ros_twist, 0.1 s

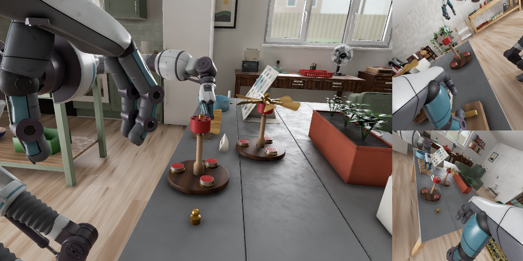R 498 -341 304, 0 0 -100, 71 71 0, 80, tips 21 8 153, 34 108 155, 9 108 155. L 565 435 73, 3 -8 -100, -26 96 -8, 26, tips 24 -22 137, 26 -82 135, 8 -55 93. Base. Camera 645 -587 406, -11 93 -34, 99 13 3

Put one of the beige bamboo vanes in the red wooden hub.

right_twist: {linear: {x: 0.000, y: 0.000, z: 0.000}, angular: {x: 0.00, y: 0.00, z: 0.00}}
right_gripper: {position: 0.080}
right_thumb: {thumb_x: 0.000, thumb_y: 0.000, thumb_z: 0.000}
right_index: {index_x: 0.000, index_y: 0.000, index_z: 0.000}
right_middle: {middle_x: 0.000, middle_y: 0.000, middle_z: 0.000}
left_twist: {linear: {x: -0.009, y: 0.027, z: -0.027}, angular: {x: -0.02, y: 0.02, z: -0.14}}
left_gripper: {position: 0.016}
left_thumb: {thumb_x: 0.000, thumb_y: -0.035, thumb_z: 0.001}
left_index: {index_x: 0.000, index_y: 0.000, index_z: 0.000}
left_middle: {middle_x: 0.000, middle_y: 0.000, middle_z: 0.000}
cmd_vel: {linear: {x: 0.000, y: 0.000}, angular: {z: 0.00}}
